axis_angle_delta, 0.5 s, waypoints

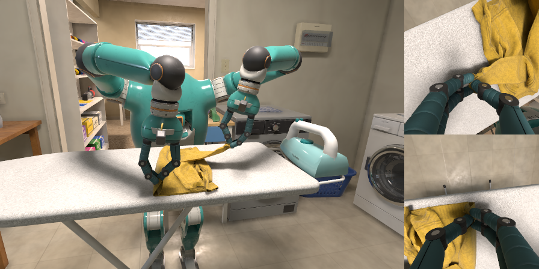R 623 -84 924, -2 -12 -99, -5 -99 12, 0, tips 0 -6 145, 12 5 146, -12 5 147. L 517 137 964, -5 -21 -98, -47 -86 21, 0, tips 0 7 146, 12 -4 147, -12 -3 146. Camera 1115 -94 1165, -94 22 -28, 22 98 2

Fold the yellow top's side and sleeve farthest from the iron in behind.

right position: 0.0 1.5 -1.1; rotation: -0.99 0.07 0.14 8.5; thumb: 0.0 2.8 -1.7; index: 0.0 -2.1 -1.1; middle: 0.0 -2.1 -1.2
left position: -0.1 0.1 -0.9; rotation: 0.81 -0.56 -0.20 0.6; thumb: 0.0 -2.8 -1.7; index: 0.0 2.2 -1.3; middle: 0.0 2.0 -1.1
